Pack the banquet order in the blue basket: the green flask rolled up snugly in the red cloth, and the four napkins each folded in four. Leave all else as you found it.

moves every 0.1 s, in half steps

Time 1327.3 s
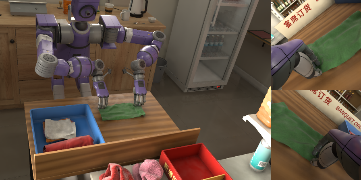C531 R491726571503600494542493409007t515535624i521558625m504557625r487556622e419664553 L538726587500600494470506595009t515466625i521443626m504443625r487443622e564660679

R500504500497498497500t500504500i500496500m500495500r500494500 L500506500496500499500t500493499i500505500m500505500r500505500
R500504500495500496500t500504500i500496500m500495500r500494500 L500506500496500499500i500506500m500505500r500505500
Rt500505500i500495500m500495500r500494500 L502506501496500499500t500494500i500506500m500506500r500505500
R500504500496500499500t500506500i500495500m500495500r500495500 L502506501t500494500i500507499m500506500r500505500
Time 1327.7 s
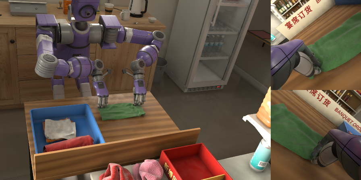C531 R491726571505600492542490410000t515538625i521554626m504551626r487549622e419665553 L538726587501600491470509595000t515462625i521448626m504449626r487449622e564660680

Rt500506500i500495500m500495500 L502506501498498499500t500494499i500506498m500505499r500505500
Rt500507499i500494499 L501506498t500492499m500504499
Rt501507498i500496499m501496498
Rt501514496i499492497m501494497 Lt500492499
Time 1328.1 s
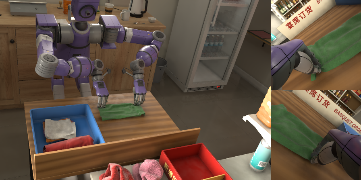C531 R491725571505599490542489410000t515538626i521552626m504550627r487547622e419665553 L538725587501600490469509595000t515461626i522451625m503451627r487453622e564660680

Rt502519493i499490496m501492496 Lt500491497i499503499m501504498
Rt501521493i499490496 Lt501486495i499506498m501506497
Lt501481492i498509496m501507496
hold
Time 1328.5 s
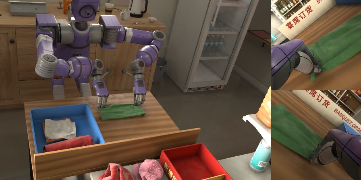C531 R491725571505599490542489410000t515538626i522551626m504548626r487547622e419665553 L538726587501600490469510595000t515460625i521451625m504451626r487453622e564660680

Ri498490496 Lt501482493
R500504500 L500504500
R500494497502500501500 L501494498
R501484496503500500500 L501482498
